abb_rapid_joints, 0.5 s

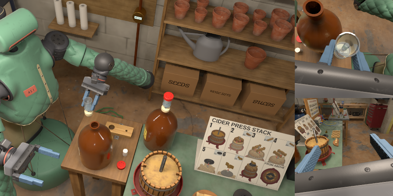R joints 44 30 17 139 -130 95 -2, 621 -380 401, 96 28 -8, 30 -92 24, 110. L joints 67 26 -35 135 -86 94 14, 501 -19 276, 5 -68 -74, -100 -8 0, 37. Torso joints 449. Camera 1038 -637 1294, -25 60 -76, 86 49 11
T_ROB_R: MoveAbsJ [43.9,29.8,17.3,139.1,-129.9,94.8,-1.6], vmax, fine, tool0;
T_ROB_R: g_MoveTo 110.0;
T_ROB_L: MoveAbsJ [66.5,26.3,-35.0,134.8,-86.5,94.3,13.5], vmax, fine, tool0;
T_ROB_L: g_MoveTo 36.6;
Set_torso [449.3];

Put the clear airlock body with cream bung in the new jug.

T_ROB_R: MoveAbsJ [43.8,29.8,17.3,139.2,-129.9,94.8,-1.6], vmax, fine, tool0;
T_ROB_L: MoveAbsJ [76.3,22.7,-36.2,128.8,-89.6,97.0,24.0], vmax, fine, tool0;
T_ROB_L: g_MoveTo 0.0;
Set_torso [450.2];
